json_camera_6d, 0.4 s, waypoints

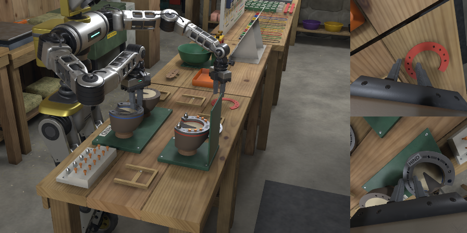R -150 -46 1574, -2 89 45, -69 31 -65, 25. L 207 -111 1937, -2 89 45, 54 39 -75, 38. Base. Camera 1653, 2 -90 -44
{"right": {"position": [-0.150, -0.046, 1.574], "rotation": [0.723, 0.322, -0.611, -0.690, 0.309, -0.654], "gripper": 0.025}, "left": {"position": [0.207, -0.111, 1.937], "rotation": [0.843, -0.225, 0.489, 0.537, 0.386, -0.750], "gripper": 0.038}, "base": [0.000, 0.000, 0.000]}

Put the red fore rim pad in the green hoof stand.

{"right": {"position": [-0.150, -0.061, 1.559], "rotation": [0.735, 0.320, -0.598, -0.678, 0.313, -0.665], "gripper": 0.017}, "left": {"position": [0.206, -0.096, 1.944], "rotation": [0.838, -0.228, 0.495, 0.545, 0.384, -0.746], "gripper": 0.038}, "base": [0.000, 0.000, 0.000]}
